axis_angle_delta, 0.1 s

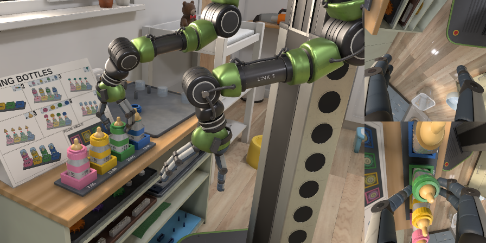R 434 -107 111, -17 10 -98, -86 47 20, 46, tips 0 -32 145, 12 31 146, -12 32 147. L 258 219 119, 30 0 -95, -95 0 -30, 126, tips 0 75 145, 12 -74 147, -12 -74 147. Base. Camera 429 911 592, -18 -89 -41, -98 17 5

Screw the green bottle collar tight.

right position: 0.0 -0.1 0.0; rotation: -0.02 0.01 -1.00 33.0; gripper: 3.1; thumb: 0.0 1.3 -0.3; index: 0.0 -1.0 -0.2; middle: 0.0 -1.1 -0.2
left position: 0.0 0.0 0.0
base: 0.0 0.0 0.0
